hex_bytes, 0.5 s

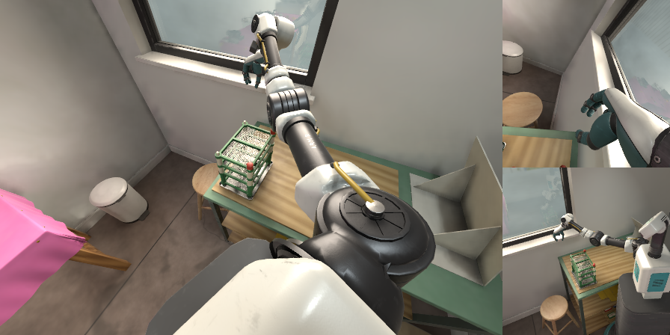R 9 359 745, -3 100 -1, -69 -2 73, 34, tips 15 22 124, 24 71 125, 6 71 125, -10 40 66, -21 39 59. Base. Head -40 52. Camera 675, 1 79 61, 100 -1 0

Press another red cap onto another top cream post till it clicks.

7F07F49F480B8037FEA58800800800800800800800800800800800800800800800800800800800800
